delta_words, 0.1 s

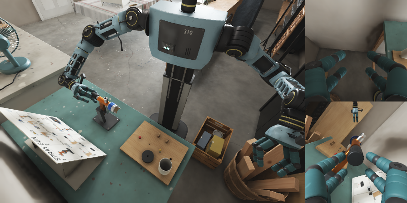R -298 572 513, 82 -1 -57, -42 -68 -59, 36, tips 18 -27 131, 19 26 131, -19 26 131, -19 -26 131. L 394 468 149, -35 71 -62, -87 0 49, 39, tips 19 28 131, 19 -27 131, -19 -27 131, -19 27 131. Base. Camera 1559, 3 75 66, 100 -4 0

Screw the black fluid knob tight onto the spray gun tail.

R left 3 up 9 near 4 tipnear 28 tipleft 19 open 1t500500500i500500500m500500500r500500500 L right 0 close 1i500500500m500500500r500500500 B500500500
